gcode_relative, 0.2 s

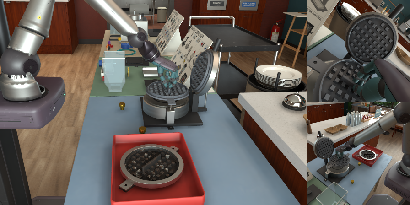R 549 222 138, 6 1 -100, 99 9 6, 0, tips 15 40 124, 24 55 125, 6 55 125, -10 43 56, -22 42 51. Base. Camera 468 -865 581, 2 90 -44, 100 -1 2

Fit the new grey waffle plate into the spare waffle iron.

G91 G1 X-0.1 Y10.7 Z-5.0
M100 (thumb) -1.1 -0.1 0.6
M100 (index) -0.3 -0.7 -1.0
